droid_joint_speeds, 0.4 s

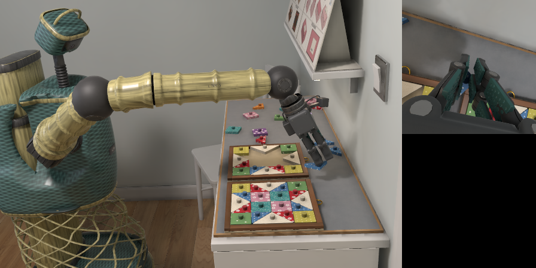R joints 131 38 42 66 -59 -61 11, 983 -428 89, 44 3 -90, 7 -100 1, 12. Torso joints 348. Base. Camera 904 -1588 629, -19 91 -37, 98 17 -9

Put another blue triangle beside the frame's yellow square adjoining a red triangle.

[0.27, -0.11, -0.29, 0.40, -0.22, 0.04, 1.11, 1.00, 0.003, 0.000, 0.000, 0.000]
